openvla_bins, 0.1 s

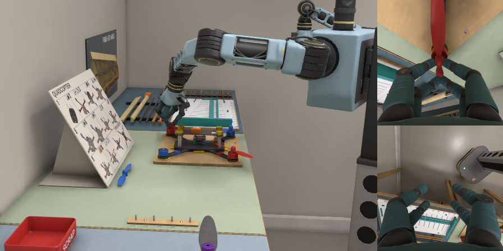R 473 -266 2040, -2 97 26, 21 26 -94, 42, tips 19 -29 131, 19 29 131, -19 29 131, -19 -29 131. L -76 -18 1793, -21 83 52, -81 15 -57, 9, tips 19 11 130, 19 -14 131, -19 -4 128, -19 6 128. Base. Camera 509, 2 -97 -26

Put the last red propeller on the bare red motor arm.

128 128 128 128 128 128 96 128 128 128 128 128 128 128 128 128 128 128 128 128 128 128 128 128 128 0 128 128 128 128 128 128 128 128 128 128 128 128 128 128 128
